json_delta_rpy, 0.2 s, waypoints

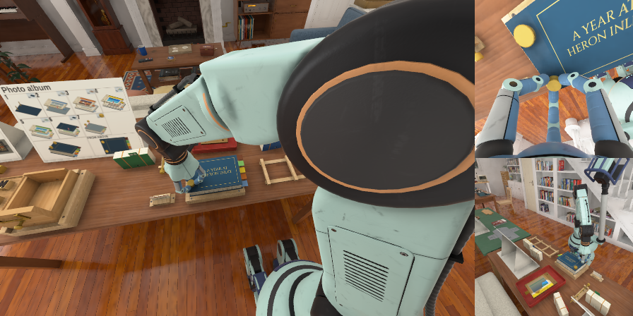R 321 310 924, -1 -1 -100, -85 -53 1, 19, tips 0 -17 145, 15 9 145, -16 9 146. Base. Head -10 55. Camera 49 197 1421, 57 -10 -82, -17 -98 0

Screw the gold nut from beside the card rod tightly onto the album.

{"arm": {"position": {"x": 0.0, "y": 0.0, "z": -3.0}, "grip": 0.03, "thumb": {"thumb_x": 0.0, "thumb_y": 8.4, "thumb_z": -3.8}, "index": {"index_x": -12.7, "index_y": -6.9, "index_z": -6.8}, "middle": {"middle_x": 12.3, "middle_y": -6.3, "middle_z": -6.1}}}
